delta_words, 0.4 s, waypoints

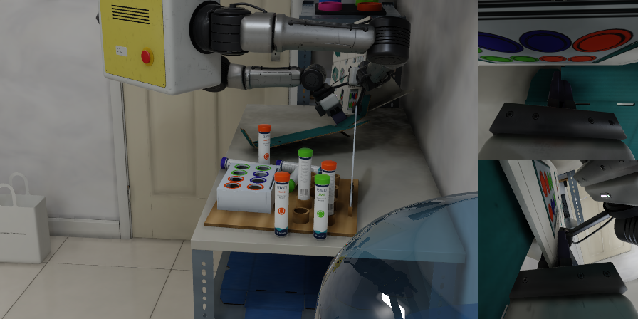R 372 470 2047, -8 30 95, -99 -13 -5, 4. L 327 604 2027, 55 83 -13, -6 -12 -99, 0. Base. Camera 1528, 0 34 94, 100 0 0

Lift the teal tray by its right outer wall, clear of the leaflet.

R left 5 down 4 away 15 tipnear 2 cw 2 tipleft 1 close 4 L right 2 down 3 near 25 tipnear 1 cw 3 tipleft 1 B500500500
